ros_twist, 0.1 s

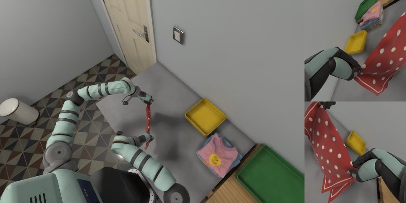R 419 89 194, 4 -1 -100, 98 -19 4, 0, tips 14 36 102, 19 45 105, 3 47 105. L 561 266 195, 3 -2 -100, -73 68 -4, 0, tips 11 -38 102, 17 -46 105, 3 -45 104. Base. Camera 394 -127 983, 22 43 -88, 78 -61 -11

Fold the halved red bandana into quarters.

right_twist: {linear: {x: 0.000, y: 0.000, z: 0.000}, angular: {x: 0.00, y: 0.00, z: 0.00}}
right_gripper: {position: 0.000}
right_thumb: {thumb_x: 0.000, thumb_y: 0.000, thumb_z: 0.000}
right_index: {index_x: 0.000, index_y: 0.000, index_z: 0.000}
right_middle: {middle_x: 0.000, middle_y: 0.000, middle_z: 0.000}
left_twist: {linear: {x: 0.000, y: 0.000, z: 0.000}, angular: {x: 0.00, y: 0.00, z: 0.00}}
left_gripper: {position: 0.000}
left_thumb: {thumb_x: 0.000, thumb_y: 0.000, thumb_z: 0.000}
left_index: {index_x: 0.000, index_y: 0.000, index_z: 0.000}
left_middle: {middle_x: 0.000, middle_y: 0.000, middle_z: 0.000}
cmd_vel: {linear: {x: 0.000, y: 0.000}, angular: {z: 0.00}}
